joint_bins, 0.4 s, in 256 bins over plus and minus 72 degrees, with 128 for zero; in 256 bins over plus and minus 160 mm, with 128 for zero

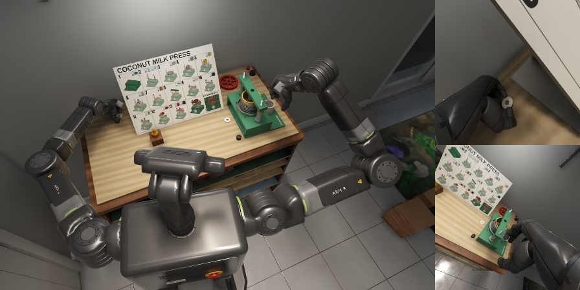R joints 146 80 -102 112 100 -91 24, 371 -369 321, 0 0 -100, 98 17 0, 43, tips 15 18 125, 23 76 126, 6 76 126, -10 41 66, -21 39 60. L joints 83 36 -88 59 80 -46 19, 678 250 9, -1 -12 -99, -99 14 -1, 13, tips 17 -26 106, 18 -64 107, 6 -44 74, -10 -40 66, -21 -39 59. Torso joints 293. Base. Camera -194 -41 977, 54 -11 -83, -19 -98 1

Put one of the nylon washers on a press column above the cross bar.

128 128 128 128 128 128 128 114 128 128 128 128 128 128 128 128 128 128 128 128 128 128 128 133 130 125 132 130 125 130 0 128 126 127 129 130 127 128 128 125 128 128 125 128 128 126 129 128 128 128
